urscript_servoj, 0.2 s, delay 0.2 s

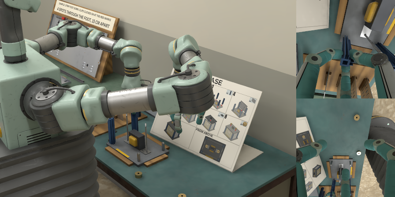R joints 107 47 -97 111 -114 110 52, 457 -227 247, 1 1 -100, -91 41 0, 78, tips 0 -47 147, 41 23 147, -40 23 147. L joints 92 36 -100 101 -119 96 -94, 504 168 124, 0 -1 -100, -64 -77 0, 12, tips 0 15 146, 12 -7 145, -12 -7 145. Torso joints 377. Base. Camera -308 -1259 909, 48 78 -41, 84 -53 -3
servoj([1.8589, 0.8212, -1.6910, 1.9436, -1.9822, 1.9193, 0.9109]) # right
rq_move(116) # right
set_thumb([0.000, -0.047, 0.147]) # right
set_index([0.041, 0.023, 0.147]) # right
set_middle([-0.040, 0.023, 0.147]) # right
servoj([1.6069, 0.6215, -1.7498, 1.7552, -2.0837, 1.6799, -1.6477]) # left
rq_move(233) # left
set_thumb([0.000, 0.015, 0.146]) # left
set_index([0.012, -0.007, 0.145]) # left
set_middle([-0.012, -0.007, 0.145]) # left
set_torso([0.377])
set_base([0.000, 0.000, 0.0000])

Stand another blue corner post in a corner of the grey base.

rq_move(115) # right
set_index([0.041, 0.024, 0.147]) # right
set_middle([-0.041, 0.024, 0.147]) # right
servoj([1.5857, 0.6187, -1.7548, 1.7497, -2.0965, 1.6612, -1.6387]) # left
rq_move(210) # left
set_thumb([0.000, -0.014, 0.127]) # left
set_index([-0.019, 0.015, 0.117]) # left
set_middle([0.017, 0.016, 0.119]) # left
set_base([0.000, 0.000, 0.0002])
